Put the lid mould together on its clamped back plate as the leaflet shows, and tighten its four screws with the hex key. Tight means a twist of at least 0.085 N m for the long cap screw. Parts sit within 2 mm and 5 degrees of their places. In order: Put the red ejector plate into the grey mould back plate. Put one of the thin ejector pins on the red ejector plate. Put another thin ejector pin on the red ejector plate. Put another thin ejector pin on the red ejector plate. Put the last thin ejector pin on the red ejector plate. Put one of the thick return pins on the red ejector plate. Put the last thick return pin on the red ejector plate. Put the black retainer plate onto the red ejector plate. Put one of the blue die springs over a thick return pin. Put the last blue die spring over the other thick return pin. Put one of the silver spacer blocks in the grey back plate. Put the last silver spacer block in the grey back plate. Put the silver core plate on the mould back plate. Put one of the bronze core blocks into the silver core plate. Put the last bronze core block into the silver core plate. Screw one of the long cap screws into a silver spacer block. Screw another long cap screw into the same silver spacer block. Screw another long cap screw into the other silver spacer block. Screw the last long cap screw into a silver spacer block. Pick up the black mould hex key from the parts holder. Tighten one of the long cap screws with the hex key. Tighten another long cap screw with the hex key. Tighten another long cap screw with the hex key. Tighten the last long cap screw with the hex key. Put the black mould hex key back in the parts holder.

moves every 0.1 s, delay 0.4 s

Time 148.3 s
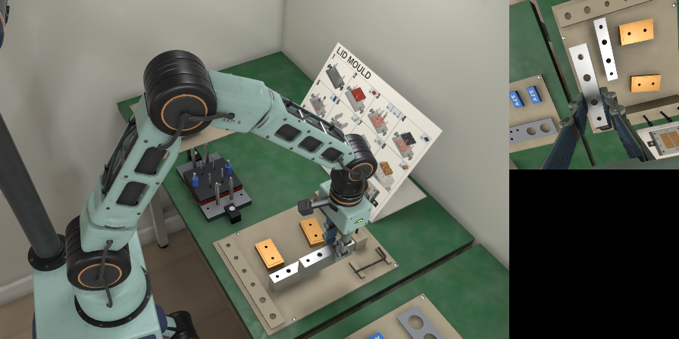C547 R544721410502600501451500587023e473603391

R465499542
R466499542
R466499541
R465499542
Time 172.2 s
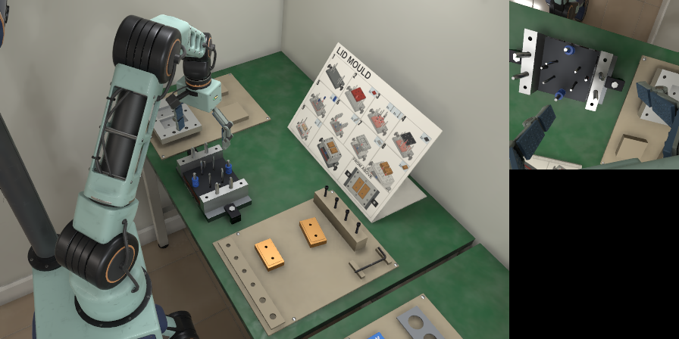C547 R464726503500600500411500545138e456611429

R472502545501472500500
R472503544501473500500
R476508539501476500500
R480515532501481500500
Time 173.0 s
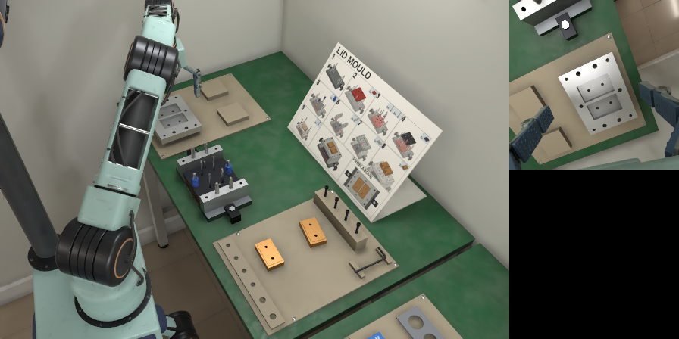C547 R439728542500600500407500462138e448640457

R500520500
R500512500
R500505499500500500500
hold
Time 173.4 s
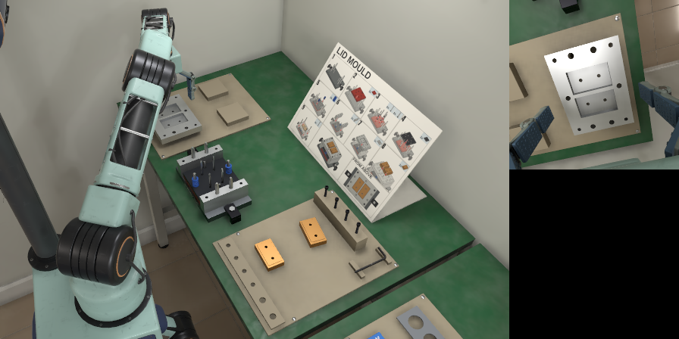C547 R436740548500600501413501450138e446650462

hold
R501504501
R501508502
R501513501
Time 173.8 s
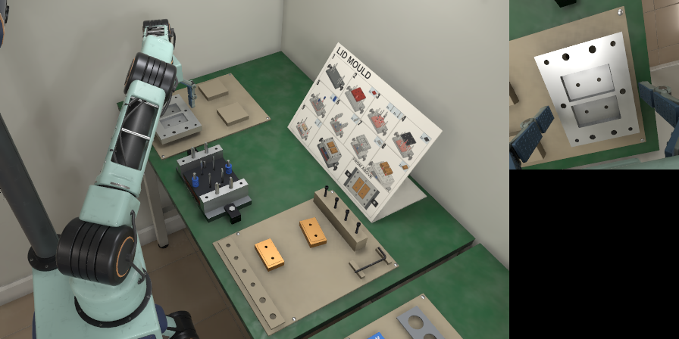C547 R436746548500600501413501451138e446652463

R501515501
R500513500
R500508500
R500503500
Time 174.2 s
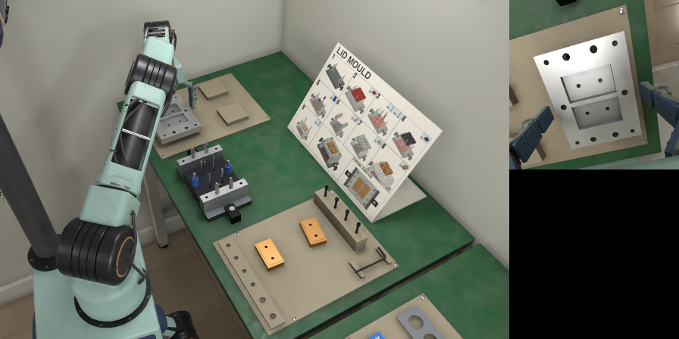C547 R436748548500600501413501451138e446654463

hold
hold
hold
R500499500500501501478
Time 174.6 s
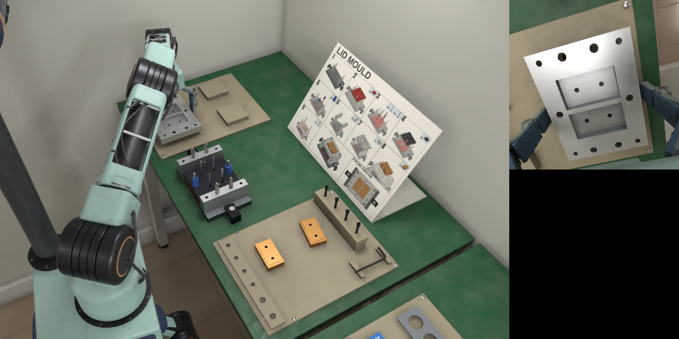C547 R436753548500600501413501451138e446656464

hold
R500500500500500500500
hold
hold
hold
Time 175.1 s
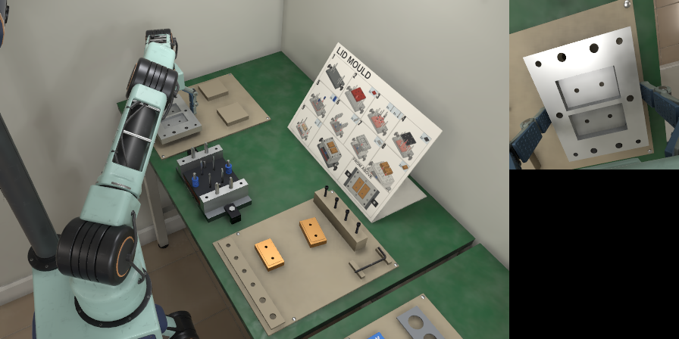C547 R436753548500600501413500451138e446656464

R500500500
R500496500
R500490500
R500477501
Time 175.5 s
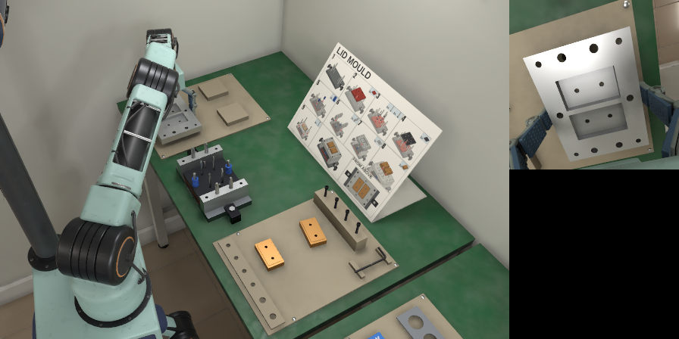C547 R436753548499600501413500451130e446656464

R500465501
R500456500
R500457500
R502464497
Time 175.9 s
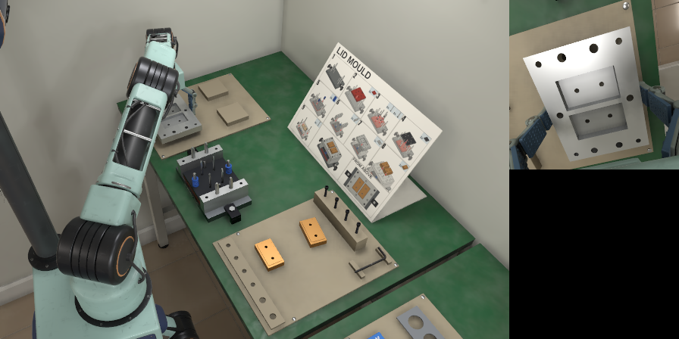C547 R436751548500600500413500451130e446656464

R505474491
R513481479
R519487467
R524492458e526462470
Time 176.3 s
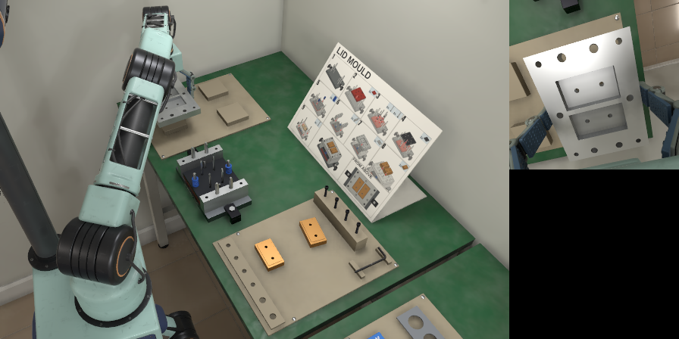C547 R436735548500600501413500451130e446649462

R525494454
R526496453
R525496453
R525496454
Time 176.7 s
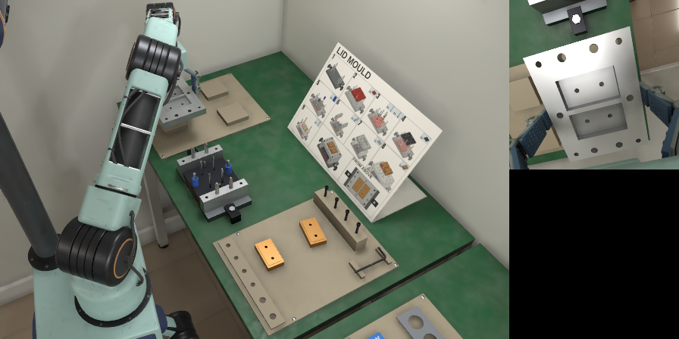C547 R442729538500600502413501451130e451637454

R526496453
R527496453
R526496454
R522497459
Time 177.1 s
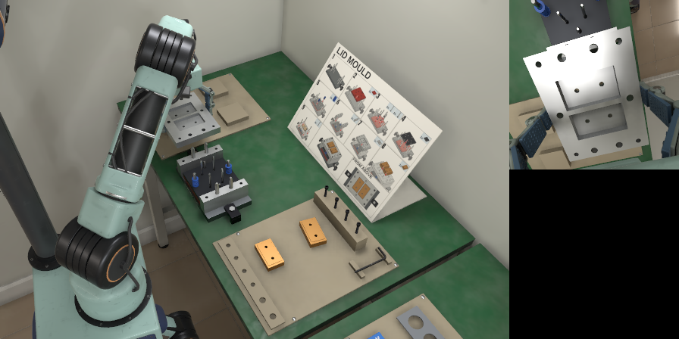C547 R454729517500600502413501451130e460622439

R520498464
R516500471
R512502479
R507503487
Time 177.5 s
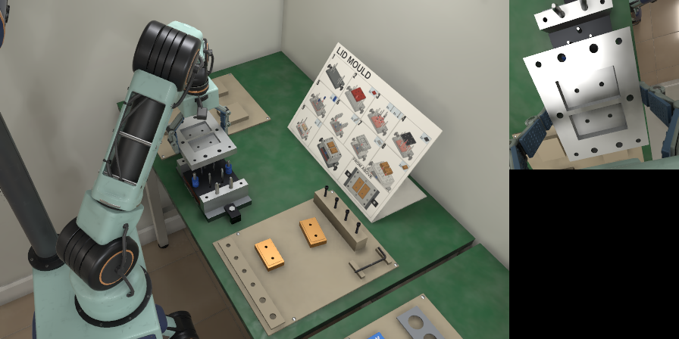C547 R465729497500600502413501451130e464611424

R503502494
R501500497
hold
hold
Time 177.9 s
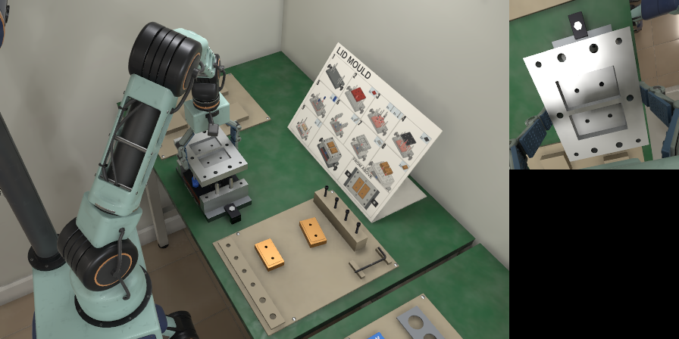C547 R472730486500600501413501451130e465607416

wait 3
R499497499500501501500
R499499499
R499501499
R500502500
R500501500
